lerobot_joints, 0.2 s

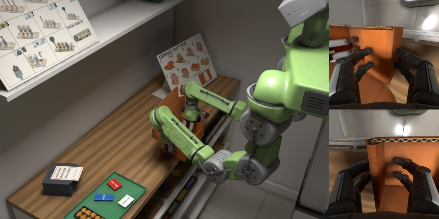R joints 1 -13 59 56 39 -127 -47, 495 -228 880, 1 -10 -100, -1 100 -10, 40, tips 19 -28 147, 18 28 147, -18 29 147, -18 -28 147. L joints -16 -1 42 68 69 -124 -24, 496 -38 927, 0 -46 -89, 0 89 -46, 49, tips 18 32 147, 18 -33 147, -18 -33 147, -18 32 147. Torso joints 771. Base. Camera -57 1054 1961, 40 -72 -57, -88 -48 0
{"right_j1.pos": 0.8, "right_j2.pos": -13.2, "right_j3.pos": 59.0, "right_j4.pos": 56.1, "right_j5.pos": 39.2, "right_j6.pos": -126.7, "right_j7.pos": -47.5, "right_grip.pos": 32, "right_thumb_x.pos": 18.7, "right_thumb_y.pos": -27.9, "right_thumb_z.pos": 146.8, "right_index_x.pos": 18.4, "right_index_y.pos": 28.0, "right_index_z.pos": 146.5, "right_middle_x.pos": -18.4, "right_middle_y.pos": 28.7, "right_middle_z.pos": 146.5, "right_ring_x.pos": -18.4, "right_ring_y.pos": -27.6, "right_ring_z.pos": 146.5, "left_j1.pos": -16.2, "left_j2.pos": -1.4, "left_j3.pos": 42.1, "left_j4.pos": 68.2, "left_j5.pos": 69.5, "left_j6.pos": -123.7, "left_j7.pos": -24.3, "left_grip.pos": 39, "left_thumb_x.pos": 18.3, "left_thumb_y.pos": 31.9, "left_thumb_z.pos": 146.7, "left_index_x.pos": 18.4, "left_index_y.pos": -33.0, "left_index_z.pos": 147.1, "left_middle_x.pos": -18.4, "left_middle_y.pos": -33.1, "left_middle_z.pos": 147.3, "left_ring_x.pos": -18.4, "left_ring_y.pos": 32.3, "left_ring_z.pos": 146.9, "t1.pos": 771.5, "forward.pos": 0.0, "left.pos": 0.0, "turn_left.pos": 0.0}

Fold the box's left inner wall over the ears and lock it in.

{"right_j1.pos": 0.5, "right_j2.pos": -12.9, "right_j3.pos": 57.8, "right_j4.pos": 56.1, "right_j5.pos": 38.0, "right_j6.pos": -125.5, "right_j7.pos": -47.9, "right_grip.pos": 37, "right_thumb_x.pos": 18.7, "right_thumb_y.pos": -27.9, "right_thumb_z.pos": 146.9, "right_index_x.pos": 18.4, "right_index_y.pos": 35.0, "right_index_z.pos": 148.6, "right_middle_x.pos": -18.4, "right_middle_y.pos": 35.7, "right_middle_z.pos": 147.8, "right_ring_x.pos": -18.4, "right_ring_y.pos": -27.6, "right_ring_z.pos": 146.6, "left_j1.pos": -18.9, "left_j2.pos": 0.1, "left_j3.pos": 41.7, "left_j4.pos": 66.7, "left_j5.pos": 64.3, "left_j6.pos": -125.1, "left_j7.pos": -22.2, "left_grip.pos": 32, "left_thumb_x.pos": 18.3, "left_thumb_y.pos": 26.9, "left_thumb_z.pos": 145.7, "left_index_x.pos": 18.4, "left_index_y.pos": -25.0, "left_index_z.pos": 145.1, "left_middle_x.pos": -18.4, "left_middle_y.pos": -25.0, "left_middle_z.pos": 145.3, "left_ring_x.pos": -18.4, "left_ring_y.pos": 23.3, "left_ring_z.pos": 144.9, "t1.pos": 770.8, "forward.pos": 0.0, "left.pos": 0.0, "turn_left.pos": 0.0}
